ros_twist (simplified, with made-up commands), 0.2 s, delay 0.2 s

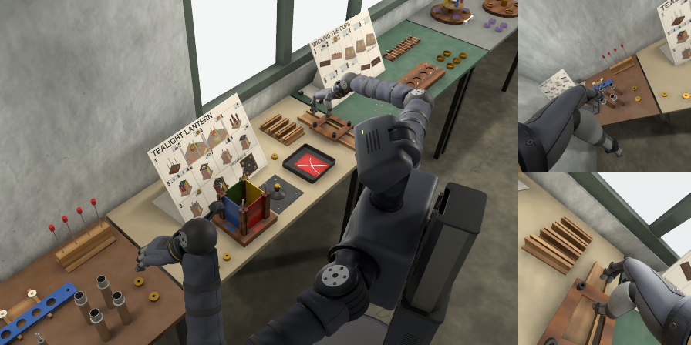R 456 -705 66, 1 0 -100, 96 -29 0, 46, tips 15 16 125, 24 78 126, 6 77 125, -10 40 66, -22 39 59. L 442 343 347, 0 0 -100, -100 0 0, 96, tips 15 12 123, 21 -106 124, 4 -106 125, -13 -107 122, -28 -104 102. Base. Camera -26 826 1287, 32 -64 -70, -90 -45 0

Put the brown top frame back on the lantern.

right_twist: {linear: {x: 0.002, y: 0.006, z: -0.072}, angular: {x: 0.00, y: 0.00, z: 0.04}}
right_gripper: {position: 0.037}
right_thumb: {thumb_x: 0.000, thumb_y: 0.025, thumb_z: 0.000}
right_index: {index_x: 0.000, index_y: -0.028, index_z: 0.000}
right_middle: {middle_x: 0.000, middle_y: -0.025, middle_z: 0.000}
right_ring: {ring_x: 0.000, ring_y: 0.000, ring_z: 0.000}
right_little: {little_x: 0.000, little_y: 0.000, little_z: 0.000}
left_twist: {linear: {x: 0.000, y: 0.000, z: 0.000}, angular: {x: 0.00, y: 0.00, z: 0.00}}
left_gripper: {position: 0.096}
left_thumb: {thumb_x: 0.000, thumb_y: 0.000, thumb_z: 0.000}
left_index: {index_x: 0.000, index_y: 0.000, index_z: 0.000}
left_middle: {middle_x: 0.000, middle_y: 0.000, middle_z: 0.000}
left_ring: {ring_x: 0.000, ring_y: 0.000, ring_z: 0.000}
left_little: {little_x: 0.000, little_y: 0.000, little_z: 0.000}
cmd_vel: {linear: {x: 0.000, y: 0.000}, angular: {z: 0.00}}
